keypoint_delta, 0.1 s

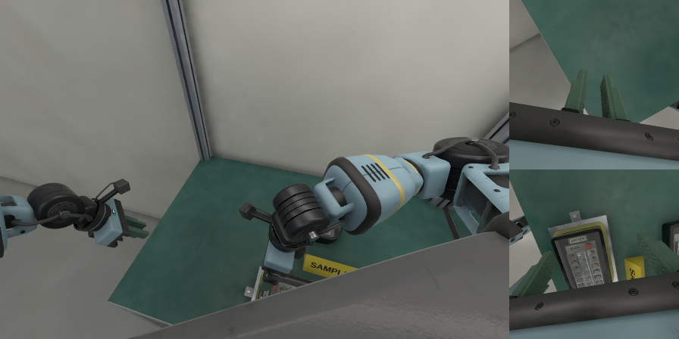R 36 498 197, -17 98 4, 27 1 96, 109. L -303 530 287, 35 91 24, 56 1 -83, 20. Base. Head -15 46. Camera 650, 0 72 70, 100 0 0

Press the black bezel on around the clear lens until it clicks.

R518502528 L500500500 B500500500 E500500
